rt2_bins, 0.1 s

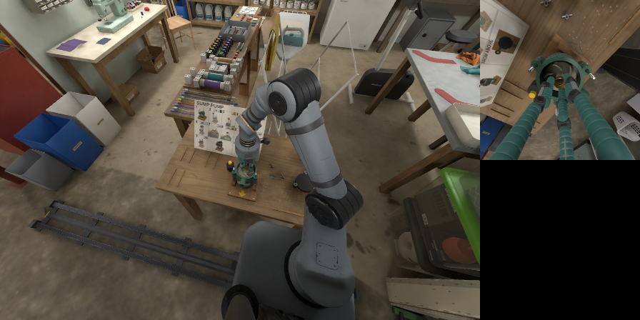R 430 265 185, -1 0 -100, -19 -98 0, 24. Base. Head 15 57. Camera 7 187 915, 52 14 -84, 25 -97 0

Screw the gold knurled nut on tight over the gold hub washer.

0 127 128 128 126 128 84 255 128 128 128 128 128
